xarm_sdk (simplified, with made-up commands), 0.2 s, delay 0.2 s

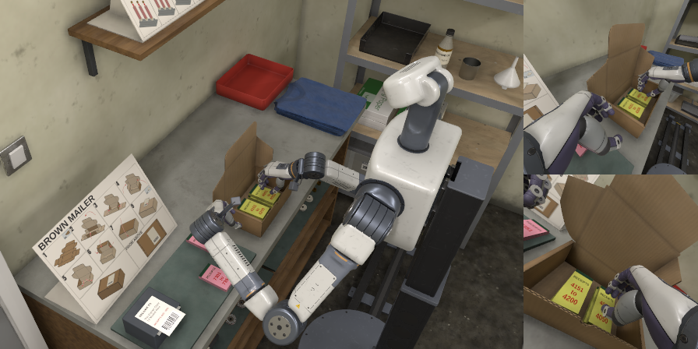R 470 -56 80, 23 2 -97, 97 2 23, 20, tips 15 30 124, 21 65 125, 4 65 125, -12 65 121, -27 68 110. L 471 169 141, -35 -53 -77, -83 56 -1, 42, tips 15 -21 124, 21 -76 125, 4 -79 125, -12 -77 121, -27 -79 109. Base. Camera -51 1076 1346, 31 -65 -69, -88 -48 5
right.set_servo_cartesian([470.3, -55.8, 79.9, 166.7, -1.1, 91.2])
right.set_gripper_position(178)
right.move_thumb(14.7, 29.7, 124.0)
right.move_index(20.7, 64.7, 124.9)
right.move_middle(3.9, 64.9, 125.2)
right.move_ring(-12.2, 65.0, 121.2)
right.move_little(-27.3, 67.7, 109.6)
left.set_servo_cartesian([471.2, 168.5, 140.8, -179.4, -39.2, -124.3])
left.set_gripper_position(374)
left.move_thumb(15.1, -20.5, 124.2)
left.move_index(20.9, -76.2, 125.3)
left.move_middle(4.1, -79.4, 125.2)
left.move_ring(-12.3, -76.6, 121.2)
left.move_little(-27.2, -79.0, 109.5)
base.move(0.0, 0.0, 0.0)

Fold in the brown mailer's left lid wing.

right.set_servo_cartesian([481.2, -59.0, 39.0, 167.8, -0.1, 90.8])
right.set_gripper_position(185)
right.move_thumb(14.5, 29.2, 124.1)
right.move_middle(4.0, 64.7, 124.6)
right.move_ring(-12.2, 64.9, 121.2)
right.move_little(-27.3, 67.6, 109.6)
left.set_servo_cartesian([524.4, 182.1, 143.0, -180.1, -52.9, -101.9])
left.set_gripper_position(403)
left.move_thumb(15.0, -16.4, 124.1)
left.move_index(20.9, -77.7, 125.3)
left.move_middle(4.1, -77.7, 125.1)
left.move_ring(-12.3, -78.5, 121.2)
left.move_little(-27.7, -79.4, 109.5)
base.move(0.1, 0.0, 0.0)
